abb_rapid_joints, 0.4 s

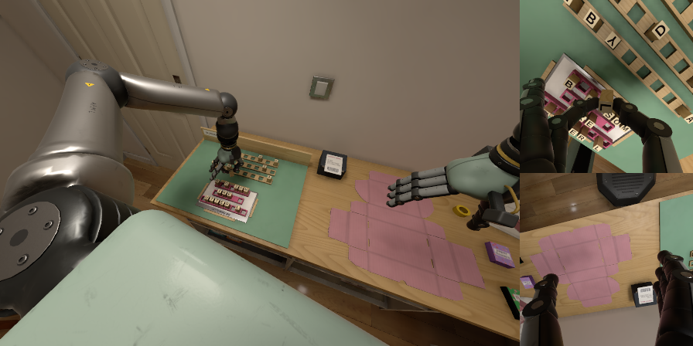R joints 143 41 -124 123 -73 34 75, 436 -212 376, 0 0 -100, 0 100 0, 126, tips 0 -75 145, 23 74 147, 0 74 147, -23 74 147. L joints 100 57 -120 103 -71 -1 -89, 479 371 110, -4 6 -100, 72 -69 -8, 13, tips 0 16 145, 23 -84 143, 0 -15 146, -23 -88 141. Torso joints 796. Base. Head 28 53. Camera 121 36 714, 53 28 -80, 47 -88 0
T_ROB_R: MoveAbsJ [143.3,40.8,-123.7,122.8,-72.9,34.5,75.5], vmax, fine, tool0;
T_ROB_R: g_MoveTo 126.1;
T_ROB_R: Set_thumb [0.0,-75.3,145.1];
T_ROB_R: Set_index [23.0,73.6,146.7];
T_ROB_R: Set_middle [0.0,73.6,146.7];
T_ROB_R: Set_ring [-23.0,73.6,146.7];
T_ROB_L: MoveAbsJ [99.7,56.6,-120.4,102.9,-71.4,-0.5,-89.2], vmax, fine, tool0;
T_ROB_L: g_MoveTo 13.0;
T_ROB_L: Set_thumb [0.0,15.7,144.9];
T_ROB_L: Set_index [23.0,-83.9,143.0];
T_ROB_L: Set_middle [0.0,-14.9,146.2];
T_ROB_L: Set_ring [-23.0,-87.5,140.9];
Set_torso [795.5];
Set_base [0.0,0.0,0.0];
Set_head [27.9,52.6];

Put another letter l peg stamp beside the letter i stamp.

T_ROB_R: MoveAbsJ [143.2,40.7,-123.8,122.7,-72.8,34.4,75.4], vmax, fine, tool0;
T_ROB_L: MoveAbsJ [97.4,70.6,-116.8,113.1,-73.9,-3.2,-51.7], vmax, fine, tool0;
T_ROB_L: g_MoveTo 0.3;
T_ROB_L: Set_thumb [0.0,7.7,141.6];
T_ROB_L: Set_index [23.0,-82.3,143.7];
T_ROB_L: Set_middle [0.0,-2.9,141.2];
T_ROB_L: Set_ring [-23.0,-87.3,141.1];
Set_base [-0.1,0.1,0.0];
